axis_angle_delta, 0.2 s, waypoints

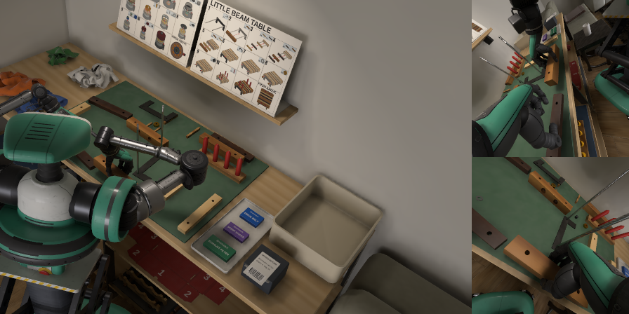R 400 -61 903, -22 11 -97, 87 -43 -24, 33, tips 17 25 124, 21 73 125, 4 72 125, -13 71 121, -28 69 109. L 471 152 941, 0 0 -100, 5 100 0, 26, tips 16 -18 106, 16 -76 108, 6 -43 74, -10 -40 66, -21 -39 60. Base. Camera -834 -581 2232, 74 4 -67, 18 -97 14

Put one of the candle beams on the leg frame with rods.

right position: 0.0 0.0 1.0; rotation: -0.82 -0.56 0.10 0.5; gripper: 1.8; thumb: 0.0 2.6 -0.9; index: 0.0 -1.9 -0.5; middle: 0.0 -1.0 -0.3; ring: 0.0 -0.5 -0.1; little: 0.0 0.0 0.0
left position: 0.0 -0.1 0.0; rotation: -0.15 -0.99 -0.01 0.4; gripper: 2.7; thumb: 0.0 0.1 0.0; index: 0.0 0.0 0.0; middle: 0.0 0.0 0.0; ring: 0.0 0.0 0.0; little: 0.0 -0.1 -0.1
base: 0.0 0.0 0.0
